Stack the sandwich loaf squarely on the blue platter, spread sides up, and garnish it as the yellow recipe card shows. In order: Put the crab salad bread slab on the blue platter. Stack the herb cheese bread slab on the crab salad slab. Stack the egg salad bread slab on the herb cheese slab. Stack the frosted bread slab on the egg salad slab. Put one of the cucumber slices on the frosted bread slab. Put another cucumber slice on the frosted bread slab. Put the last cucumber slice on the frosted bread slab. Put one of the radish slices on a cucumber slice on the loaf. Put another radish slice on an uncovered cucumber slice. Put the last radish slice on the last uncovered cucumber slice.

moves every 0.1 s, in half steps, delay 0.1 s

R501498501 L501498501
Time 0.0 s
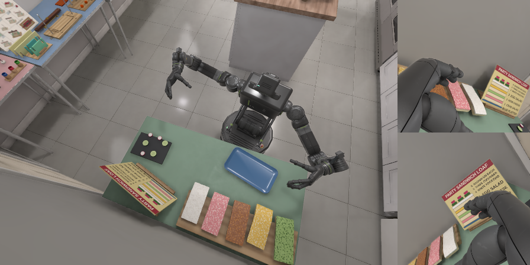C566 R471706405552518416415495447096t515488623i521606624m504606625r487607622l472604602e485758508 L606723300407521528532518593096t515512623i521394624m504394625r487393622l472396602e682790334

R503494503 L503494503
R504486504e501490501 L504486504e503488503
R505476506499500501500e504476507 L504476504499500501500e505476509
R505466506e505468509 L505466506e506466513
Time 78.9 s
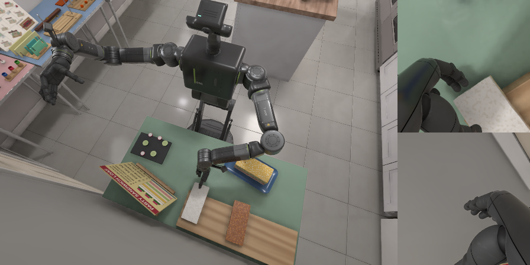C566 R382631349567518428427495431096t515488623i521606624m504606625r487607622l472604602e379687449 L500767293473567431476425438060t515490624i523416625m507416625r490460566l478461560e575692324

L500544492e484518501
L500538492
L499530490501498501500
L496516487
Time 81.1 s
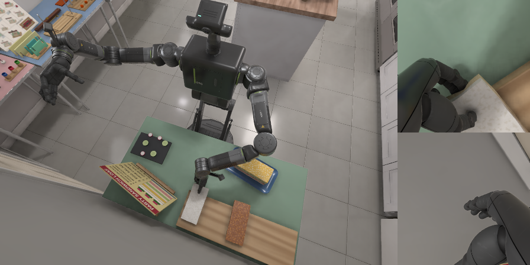C566 R382631349567518428427495431096t515488623i521606624m504606625r487607622l472604602e379687449 L498773286473567431476426438019t515470625i524436626m507436626r490460566l478461560e571695324

Lt500497499i500503499m500504499r500500499l501500499
L503496503t501493498i499504499m500505498r500500497l501499498
L504496504i499504499l501500497
Lr500500497
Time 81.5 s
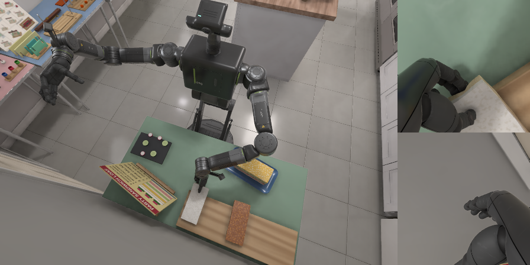C566 R382631349567518428427495431096t515488623i521606624m504606625r487607622l472604602e379687449 L498772287473567431476426438012t515467624i523440625m507440625r490459564l479461558e571695324

L503500503r500500497l500500498
L504500504l500500498
L504500504r500500497l500499498
Lr499499498l500499498
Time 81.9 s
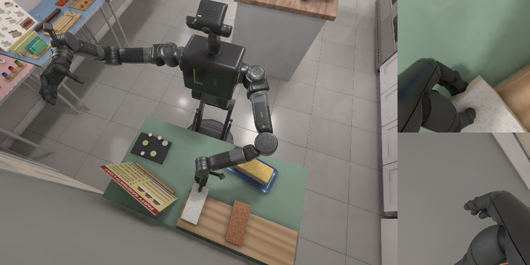C566 R382631349567518428427495431096t515488623i521606624m504606625r487607622l472604602e379687449 L498773287473567431476426438011t515467624i523441625m507441625r490459560l479460554e571695324

L503500503
L503500506l500499499
Lr500499499
hold
hold
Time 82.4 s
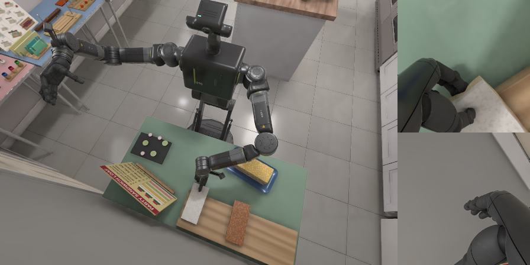C566 R382631349567518428427495431096t515488623i521606624m504606625r487607622l472604602e379687449 L498773288473567431476426438011t515467624i523441625m507441625r490458559l478459553e571695324

L503496500
hold
hold
L504496502
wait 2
L501498501
L501496501
L501490501
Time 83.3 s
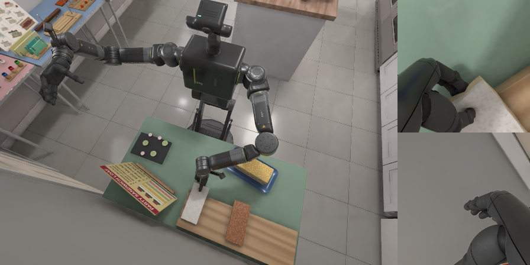C566 R382631349567518428427495431096t515488623i521606624m504606625r487607622l472604602e379687449 L498773288473567431476426438010t515466623i523441625m507441625r490458559l478459553e572695324

L501482499
L502470496
L500456494
L499440493503500500500
